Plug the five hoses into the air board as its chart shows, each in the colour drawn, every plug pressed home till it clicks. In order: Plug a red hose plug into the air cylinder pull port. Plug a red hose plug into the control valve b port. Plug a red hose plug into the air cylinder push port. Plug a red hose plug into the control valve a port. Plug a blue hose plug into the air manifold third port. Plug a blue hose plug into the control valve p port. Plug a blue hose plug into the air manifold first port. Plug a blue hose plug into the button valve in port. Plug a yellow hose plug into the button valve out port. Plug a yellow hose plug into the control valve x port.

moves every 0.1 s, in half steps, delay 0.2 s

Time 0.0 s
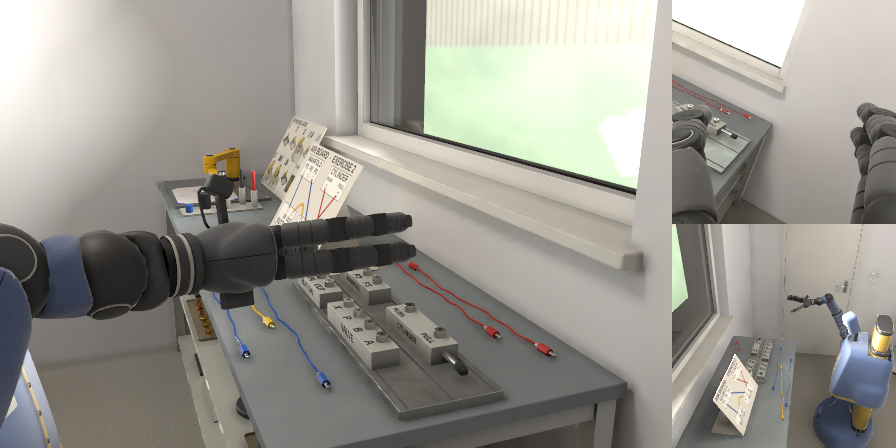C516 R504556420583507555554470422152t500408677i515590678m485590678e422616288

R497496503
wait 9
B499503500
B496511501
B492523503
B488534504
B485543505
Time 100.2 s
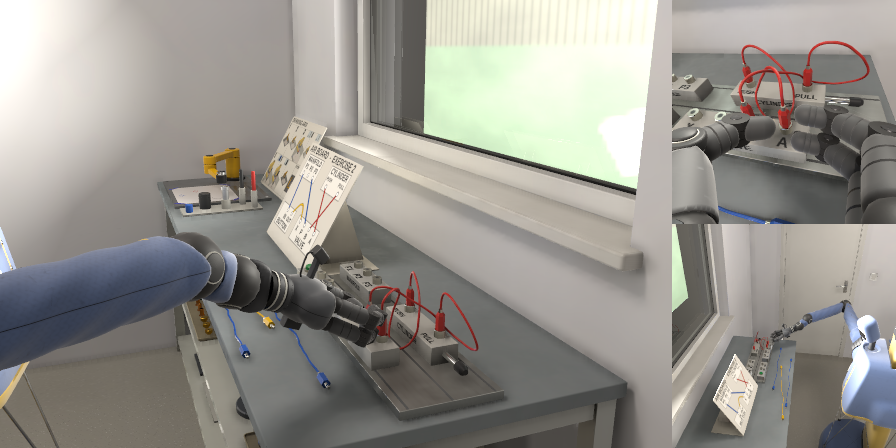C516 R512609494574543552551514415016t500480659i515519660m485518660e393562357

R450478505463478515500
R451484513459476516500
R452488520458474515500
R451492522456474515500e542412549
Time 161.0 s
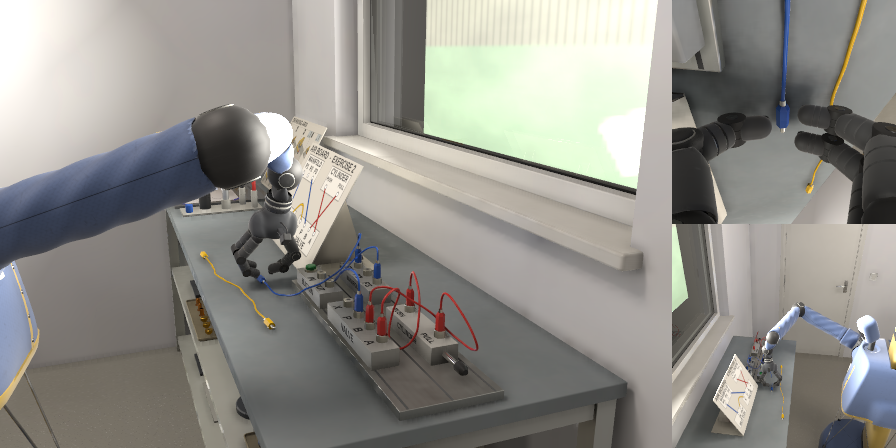C516 R458632605477594523409487460023t500476658i515522660m485522660e462537477

hold
R498498501
hold
Rt500506500i500496500m500496500
Ri500495500m500495500
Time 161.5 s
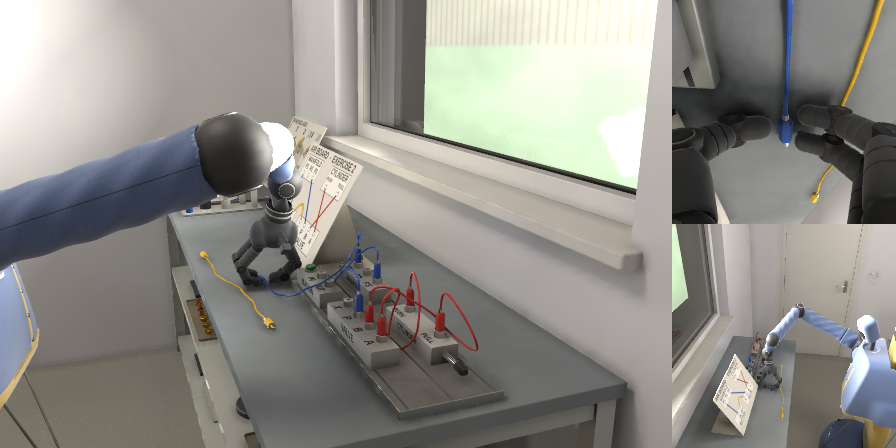C516 R458636605477594524409488461023t500477658i515522660m485522660e463539476

Rt500506500
Ri500495500m500495500
Rt500502500i500495500m500495500
Rt500502500m500495500
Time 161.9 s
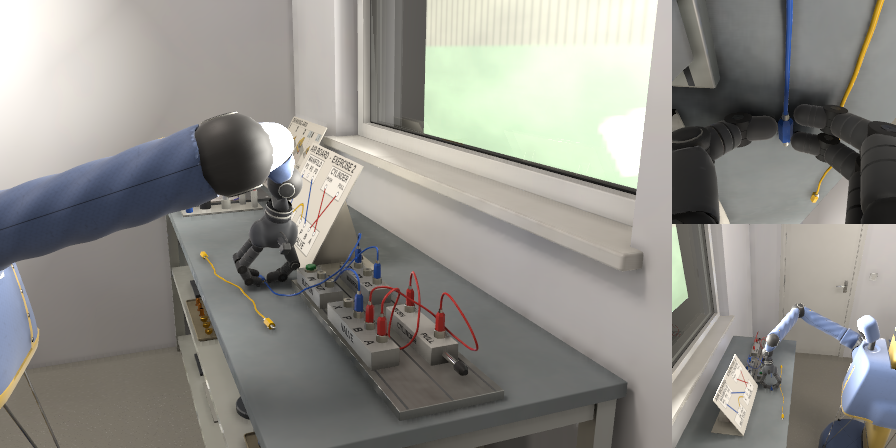C516 R458636605477594524409488461013t500482658i515518660m485518660e463539476

Rt500503500i500496500m500495500
Rt500504500i500496500m500499500
Rt500499500i500496501
Ri500496500m500500499
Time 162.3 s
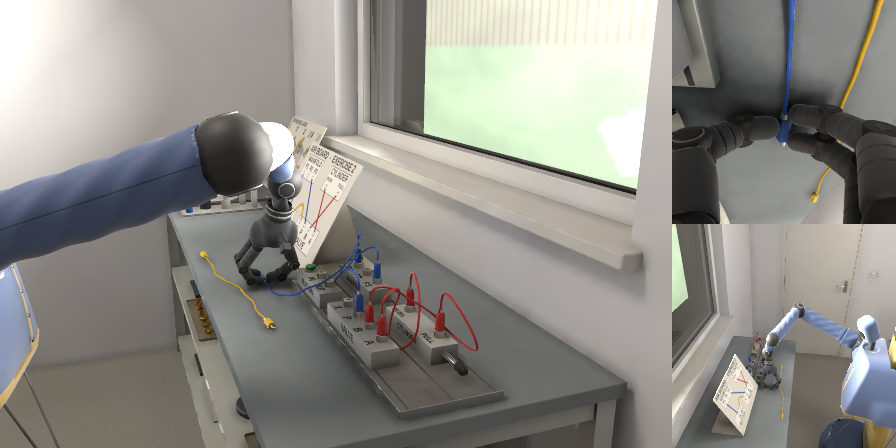C516 R458635605477594524409488461007t500484659i515513660m485514661e463539476

Rt500504498i500498499m500496498
Rt500504498
hold
Rt500504498
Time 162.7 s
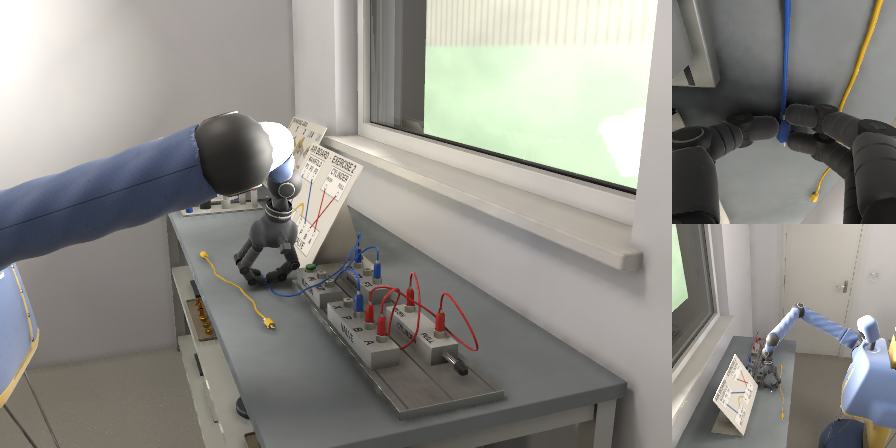C516 R458635605477594524409488461006t500484659i515510660m485514660e463539476

Rt500505498m500496498
Ri500498499m500495498
hold
Rt500506497i500497499m500494498
hold
Rt500507496i500496498m500493497
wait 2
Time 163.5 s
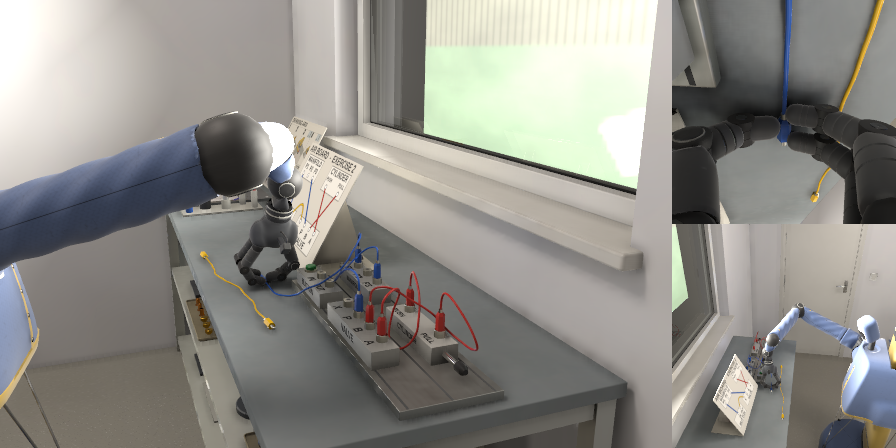C516 R458635605477594524409488461005t500485659i515511660m485514660e463539476

R498482501t500509495i500495497m500492496
R498462501499500498500
R498444501497496493500
R498436501493490485500t500510495i500494497m500491496
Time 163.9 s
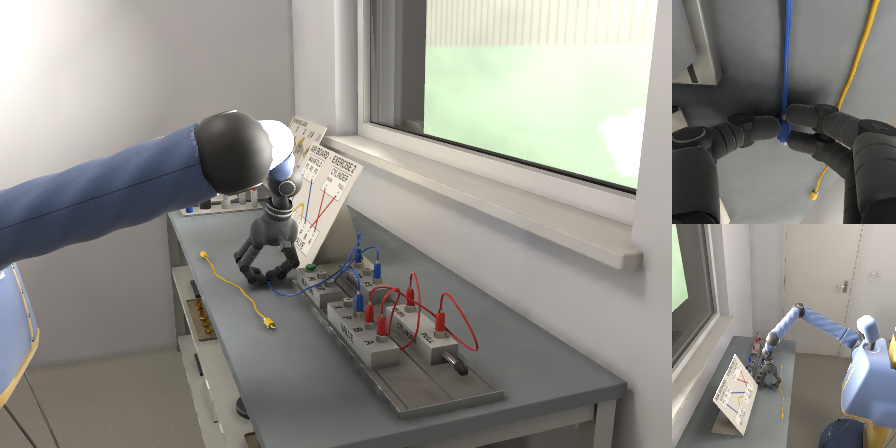C516 R458633605477594524409488461005t500485659i515511660m485514660e462539476

R503440497488482475500t500510494m500490495
R507450490484474465500t500511494i500493496
R510458484482470460500t500511493i500492496m500489495e450404549
R515462480481470458500t500512493e447408544
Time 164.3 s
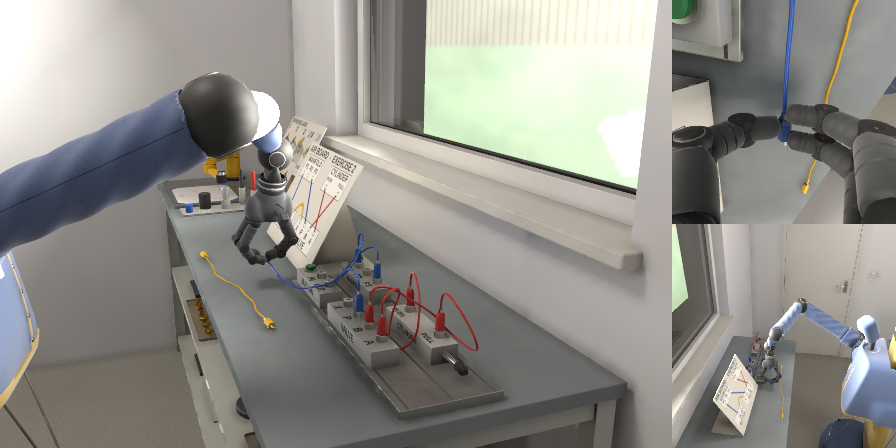C516 R459621604489598517412498453005t500485659i515511660m485515661e458526480

R519466478483470457500i500491495m500488494e450420536
R520470476482470460500t500513492e439410534
R521472473482472460500i500490494m500487493e428404535
R521472473483472457500t500514491m500486493e436422529
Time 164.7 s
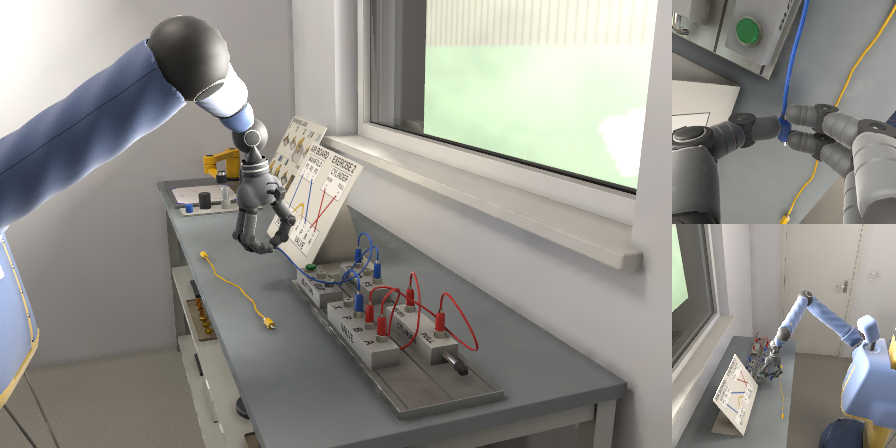C516 R464613599517599505427515433005t500485659i515511660m485515661e447506488

R522474470483470457500e450444521
R523478470483470457500e457456517
R523478470484472459500t500515490i500489493m500485492e463462515
R523480470484472459500e466468513
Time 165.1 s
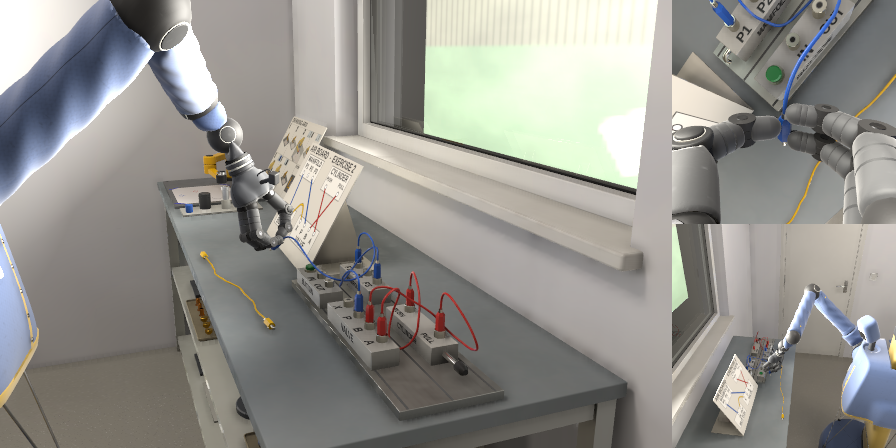C516 R470607592545589499450525417005t500485659i515511660m485515661e433489494

R523482470484470459500e471474513
R526482471483470457500t500516489i500488492m500484491
R528484470483472457500
R530486469484472459500
